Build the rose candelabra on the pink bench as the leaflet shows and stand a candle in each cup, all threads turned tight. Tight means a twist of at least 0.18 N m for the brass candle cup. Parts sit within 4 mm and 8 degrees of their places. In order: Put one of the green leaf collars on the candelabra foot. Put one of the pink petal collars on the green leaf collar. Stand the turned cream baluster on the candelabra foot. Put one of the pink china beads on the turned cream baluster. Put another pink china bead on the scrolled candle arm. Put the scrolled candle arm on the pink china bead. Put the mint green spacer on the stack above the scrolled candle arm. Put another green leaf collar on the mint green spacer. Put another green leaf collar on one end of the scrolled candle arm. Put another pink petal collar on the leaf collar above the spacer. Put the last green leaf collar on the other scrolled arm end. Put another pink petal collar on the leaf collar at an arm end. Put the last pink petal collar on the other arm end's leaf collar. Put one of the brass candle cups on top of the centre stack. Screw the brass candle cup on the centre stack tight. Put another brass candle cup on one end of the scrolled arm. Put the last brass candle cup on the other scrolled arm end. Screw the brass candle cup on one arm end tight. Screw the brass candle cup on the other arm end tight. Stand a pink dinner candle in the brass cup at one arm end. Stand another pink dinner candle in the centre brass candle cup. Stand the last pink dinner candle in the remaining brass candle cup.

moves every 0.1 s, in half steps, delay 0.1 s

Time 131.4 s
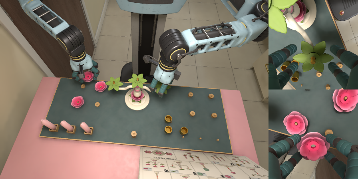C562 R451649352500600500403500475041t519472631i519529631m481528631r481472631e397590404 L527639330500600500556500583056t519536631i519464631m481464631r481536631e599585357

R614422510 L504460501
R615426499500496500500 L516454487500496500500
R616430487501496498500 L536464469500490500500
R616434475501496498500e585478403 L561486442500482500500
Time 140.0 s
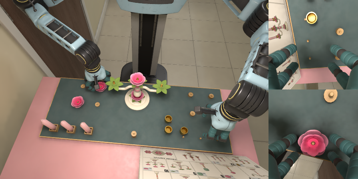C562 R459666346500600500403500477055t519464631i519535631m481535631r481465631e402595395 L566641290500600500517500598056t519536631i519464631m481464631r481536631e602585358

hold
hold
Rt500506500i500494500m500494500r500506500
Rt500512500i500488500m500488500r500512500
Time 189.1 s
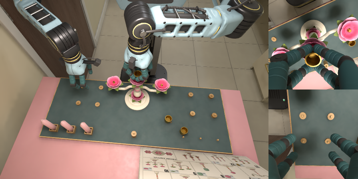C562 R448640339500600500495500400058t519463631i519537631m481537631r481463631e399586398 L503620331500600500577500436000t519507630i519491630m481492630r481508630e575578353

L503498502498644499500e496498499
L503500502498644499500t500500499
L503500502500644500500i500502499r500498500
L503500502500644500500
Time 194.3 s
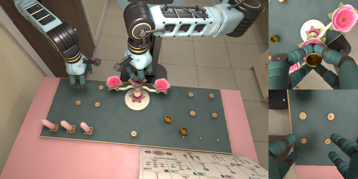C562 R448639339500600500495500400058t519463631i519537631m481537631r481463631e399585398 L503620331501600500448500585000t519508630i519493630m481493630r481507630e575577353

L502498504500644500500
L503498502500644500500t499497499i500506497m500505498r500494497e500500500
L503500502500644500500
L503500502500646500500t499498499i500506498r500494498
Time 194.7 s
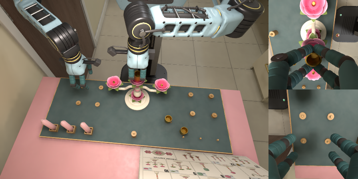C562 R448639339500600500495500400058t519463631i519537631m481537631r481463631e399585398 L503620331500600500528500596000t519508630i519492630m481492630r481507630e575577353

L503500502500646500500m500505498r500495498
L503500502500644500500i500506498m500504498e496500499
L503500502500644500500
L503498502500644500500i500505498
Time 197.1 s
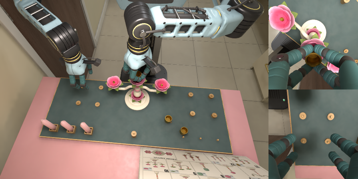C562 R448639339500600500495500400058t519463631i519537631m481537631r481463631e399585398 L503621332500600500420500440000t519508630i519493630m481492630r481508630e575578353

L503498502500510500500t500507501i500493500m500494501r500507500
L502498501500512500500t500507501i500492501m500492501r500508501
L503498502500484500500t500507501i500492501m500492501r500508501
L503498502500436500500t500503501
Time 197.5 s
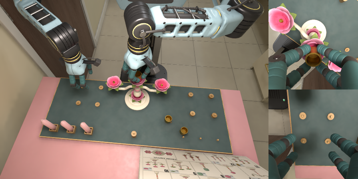C562 R448639339500600500495500400058t519463631i519537631m481537631r481463631e399585398 L503620331500600500421500439015t519516631i519485631m481485631r481515631e575578353

L503498502500392500500t500501500i500498500m500498500r500502500
L502498501500366500500e497500501
L501498503500358500500
L501498503500356500500
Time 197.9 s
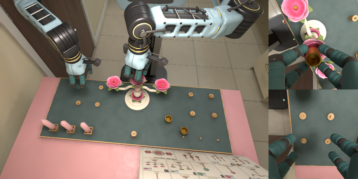C562 R448639339500600500495500400058t519463631i519537631m481537631r481463631e399586398 L503620331500600500483500401016t519516631i519484631m481484631r481516631e575578353

L503498502500356500500e500498500
L503498502500356500500
L503498502500356500500
L503500502500356500500e496494499
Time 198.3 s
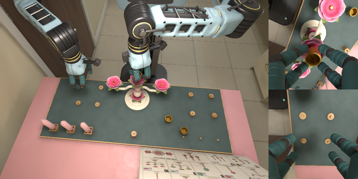C562 R448639339500600500495500400058t519463631i519537631m481537631r481463631e399585398 L503620331500600500553500415016t519516631i519484631m481484631r481516631e575578353

L502500501500356500500
L502498501500356500500
L503498502500356500500
L503498502500356500500e502496501
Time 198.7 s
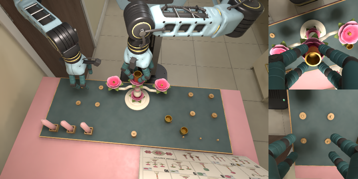C562 R448639339500600500495500400058t519463631i519537631m481537631r481463631e399585398 L503620331500600500598500482016t519516631i519484631m481484631r481516631e575577353

L503500502499354502500
L502498501499354502500
L501498503499356502500
L501498503502356501500
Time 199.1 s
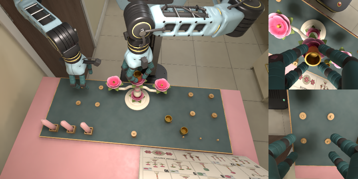C562 R448639339500600500495500400058t519463631i519537631m481537631r481463631e399585398 L503620331500600500573500569016t519516631i519484631m481484631r481516631e575577353

L503498502502356501500e500498500
L503498502500356500500
L503498502500356500500
L502500504499356502500
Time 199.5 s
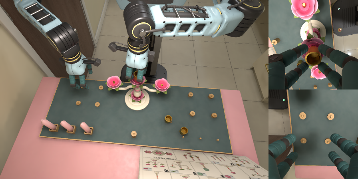C562 R448639339500600500495500400058t519463631i519537631m481537631r481463631e399585398 L503620331500600500508500600016t519516631i519484631m481484631r481516631e575577353

L503500502499356502500e504496501
L503500502500356500500
L503498502500356500500t500495500i500505500m500505500r500495500
L502496501500354500500
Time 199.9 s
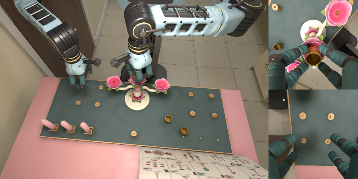C562 R448639339500600500495500400058t519463631i519537631m481537631r481463631e399585398 L503620332500600500432500573015t519515631i519484631m481484631r481516631e575576353

L502498501500378500500t500495500i500505500
L502500501500418500500t500495500i500505500m500505500r500495500
L502500504500458500500t500495500i500505500m500505500r500495500
L502500504500480500500t500499500i500505500e502492501
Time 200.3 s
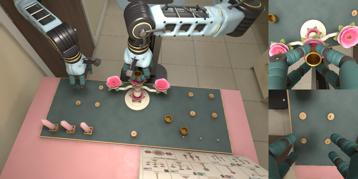C562 R448639339500600500495500400058t519463631i519537631m481537631r481463631e399585398 L503620331500600500403500526004t519510631i519490631m481489631r481510631e575577353

L503500502500514500500t500501500i500505500m500499500r500495500
L503500502500562500500t500499499i500504499m500501499
L503500502500608500500t500489495i500514493m500514493r500487493
L501500503500634500500t499481491i500525485m500526486r500475485
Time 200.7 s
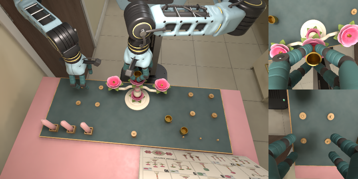C562 R448639339500600500495500400058t519463631i519537631m481537631r481463631e399585398 L503620331500600500413500549000t519508631i519492632m481491631r481508632e575576353

L503500502499642502500t499477487i500533477m500532479r500468477
L503498502499644502500t499480488i500531478r500470479e500498500
L502498504499644502500
L502498504500646500500t499485491
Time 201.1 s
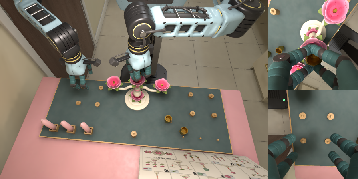C562 R448640339500600500495500400058t519463631i519537631m481537631r481463631e399586398 L503620331500600500477500597000t520501627i519494631m481495629r481506630e576577353

L502498504500644500500
L502500504500642500500
L502500504500640500500i500531478e496500499
L503502502500640500500
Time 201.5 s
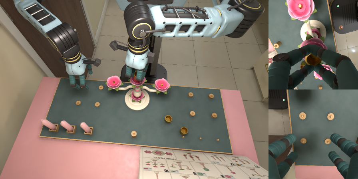C562 R448639338500600500495500400058t519463631i519537631m481537631r481463631e399586398 L503620331500600500563500577000t520499626i519493631m481495629r481506630e575578353

L503504502500640500500
L503504502500640500500
L503506502500640500500e500504500
L503506502500640500500i500533476
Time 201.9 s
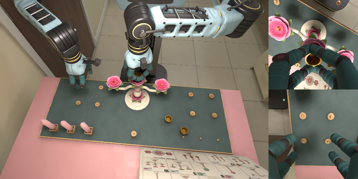C562 R448639339500600500495500400058t519463631i519537631m481537631r481463631e399585398 L503621331500600500598500518000t520499626i519492632m481496629r481506630e575578353

L503506502500616500500r500470479
L503506502500574500500t498488493
Li500534476
hold
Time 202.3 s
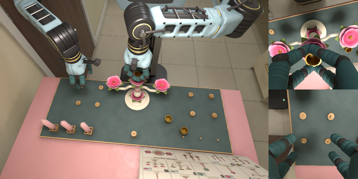C562 R448639339500600500495500400058t519463631i519537631m481537631r481463631e399585398 L503621331500600500594500467000t521498626i519491632m481496629r481506630e575578353

hold
hold
L503506502500528500500
L503506502500554500500
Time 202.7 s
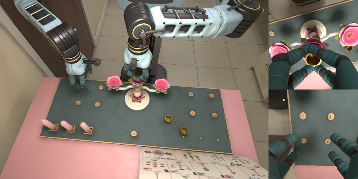C562 R448639339500600500495500400058t519463631i519537631m481537631r481463631e399585398 L503621331500600500593500464000t521498626i519491632m481496629r481506630e575578353

L503506502500574500500
L503508502500576500500m500527481e500498500
L503508502500558500500e500500500
hold
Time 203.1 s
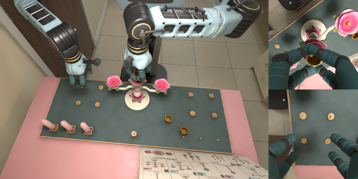C562 R448639339500600500495500400058t519463631i519537631m481537631r481463631e399585398 L502621332500600500572500430000t521498626i519491632m481499628r481505630e575578353

L507506500m500524483
hold
hold
L507506500500540500500
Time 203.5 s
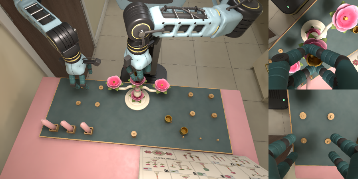C562 R448639339500600500495500400058t519463631i519537631m481537631r481463631e399585398 L502621332500600500568500426000t521498626i519491632m481500627r481507631e575578353

L507508500500574500500
L506506499500572500500
L504506501500544500500m500521485
hold
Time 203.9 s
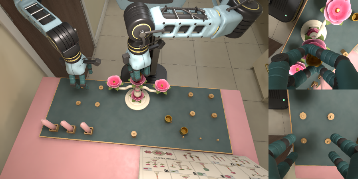C562 R448639339500600500495500400058t519463631i519537631m481537631r481463631e399585398 L503621332500600500539500408000t521497625i519490632m481502626r481508631e575578353

Lr500467477
hold
L504506498
L504506498500524500500
L504506498500562500500
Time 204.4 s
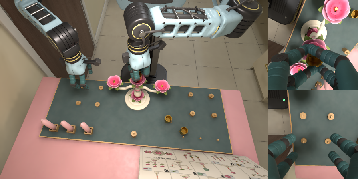C562 R448639339500600500495500400058t519463631i519537631m481537631r481463631e399585398 L503621332500600500537500407000t521497625i519490632m481503626r481510632e575579353

L504506498500576500500e500496500
L501506498500558500500
hold
L501506498
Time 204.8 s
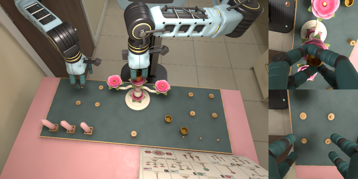C562 R448639339500600500495500400058t519463631i519537631m481537631r481463631e399585398 L503621332501600500504500400000t521496625i519490632m481503626r481510632e575578353

hold
hold
R492500502 L501506498501476503500m500518486
R479500503 L500506500501454503500t498498498i500526484m500510493r500474484
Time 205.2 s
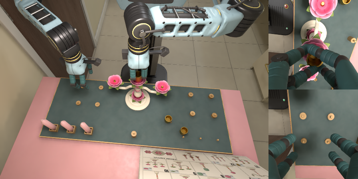C562 R448639339500600500495500400058t519463631i519537631m481537631r481463631e399585398 L503621332501600500503500400000t521496625i519490632m481503626r481511632e575578353

R456500504 L500504500502454501500t498512504i500506495m500491502r500494495
R438498506 L502502501t498521506i500491499m500478505r500509499
R423498506 L502500501500488500500t498522506i500489500m500476506r500512500
R419498508 L503498499t498527506i500490500m500475505r500513501
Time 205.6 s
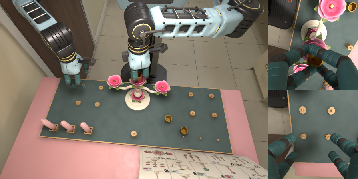C562 R439639339501600500495500400058t519463631i519537631m481537631r481463631e396585403 L503621332500600500525500403010t520511629i519485631m481489629r481515631e575578353

R431498506 L503496499t498520502m500488502r500509500
R448498508 L503490502t499506500m500496500r500503500
R471498507 L505472503t500497500m500501500
L508456498500496500500t500495500i500502500m500504500r500497500
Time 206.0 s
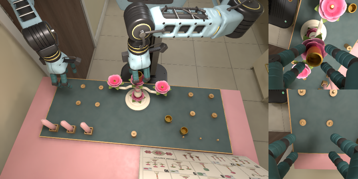C562 R429639340501600500495500400058t519463631i519537631m481537631r481463631e394585409 L503620332500600500526500403031t518526631i519479631m481477631r481522631e576577353

L519454476500486500500t500495500i500502500r500497500
L531460451500474500500t500499500
L544472428500462500500t500495499i500507498m500507498r500493498
R502498501 L551480414500456500500t500498499i500502499m500503499r500498499
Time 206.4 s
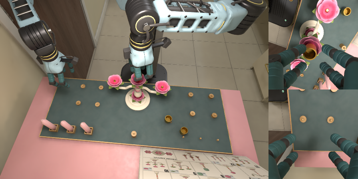C562 R428639340500600500495500400058t519463631i519537631m481537631r481463631e394585409 L506613327500600500534500406025t518522631i519481631m481481631r481520631e576574354

L556488410500452500500t500495499i500507498m500507498r500493498
L558496411499450502500t500500501i500497501m500497501r500502501
L559520424497448501500t500500501r500503501
L561548440497448501500e523516499
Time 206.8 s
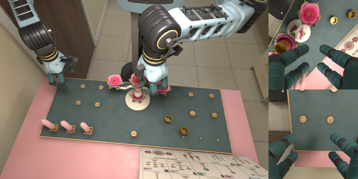C562 R428639340500600500495500400058t519463631i519537631m481537631r481463631e394584409 L515612312500600501558501419018t518518631i519484630m481484630r481516630e577574354

L560584461498450499500e534534499
Re502496494 L560612480498454499500e549548499
L558630493498456499500e553558504
L556634500500458500500
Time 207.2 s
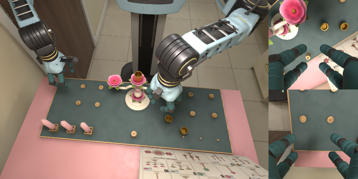C562 R428639340500600500495500400058t519463631i519537631m481537631r481463631e394584409 L524626305500600500579500439022t518519631i519481631m481481631r481519631e584581354

L554632503500460500500
L550624505500462500500
L541602504499468502500
L531576504499476502500
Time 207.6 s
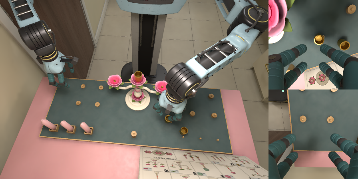C562 R428639340500600500495500400058t519463631i519537631m481537631r481463631e394584409 L532648305500600500591500458022t518519631i519481631m481481631r481519631e591590355

L519544504
L511520502498494499500
hold
hold
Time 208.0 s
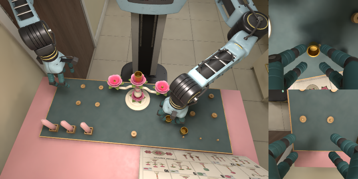C562 R428639340500600500495500400058t519463631i519537631m481537631r481463631e394584409 L536655305500600500594500466022t518519631i519481631m481481631r481519631e593593356

hold
L501512503
L499526502
L499536502
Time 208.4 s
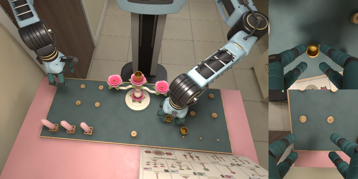C562 R428639340500600500495500400058t519463631i519537631m481537631r481463631e394584409 L536656305500600500594500466022t518519631i519481631m481481631r481519631e592594356

L499534502
L502528501
L503524502
hold
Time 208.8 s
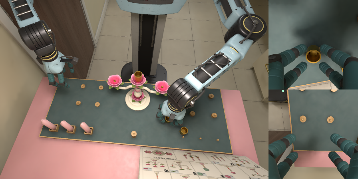C562 R428639340500600500495500400058t519463631i519537631m481537631r481463631e394584409 L535662305500600500594500466022t518519631i519481631m481481631r481519631e591596356

L501506503
hold
Lt500495500i500505500m500505500r500496500
hold
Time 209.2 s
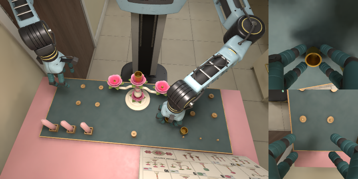C562 R428639340500600500495500400058t519463631i519537631m481537631r481463631e394584409 L535664305500600500594500466021t518518631i519482631m481482631r481519631e591597356

Lt500494500m500505500r500496500
Lt500494500i500505500m500505500r500496500
Li500505500m500505500r500496500
Lr500496500
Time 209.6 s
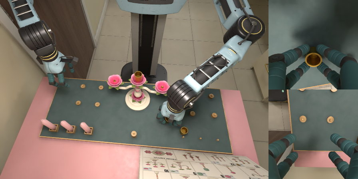C562 R428639340500600500495500400058t519463631i519537631m481537631r481463631e394584409 L535664305500600500594500466007t518511631i519488631m481488631r481514631e591597356

Li500501500m500501500r500498500
Lt500496498i500504498m500505498r500496498
Lt500495498i500505497m500506497r500495498
L502494501t500494498i500507497m500508497r500494498
